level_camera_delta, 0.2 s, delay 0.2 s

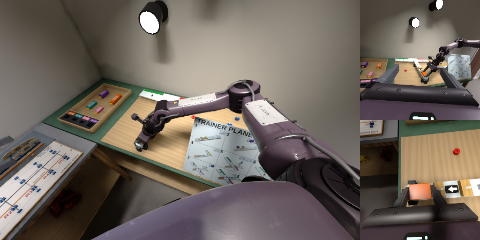R -213 577 353, -52 83 19, 34 0 94, 55. L -508 331 155, 66 7 75, 75 -10 -65, 110. Base. Head -20 50. Camera 659, 0 77 64, 100 0 0

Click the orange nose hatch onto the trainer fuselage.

R501516499500500499480 L500500500 B500500500
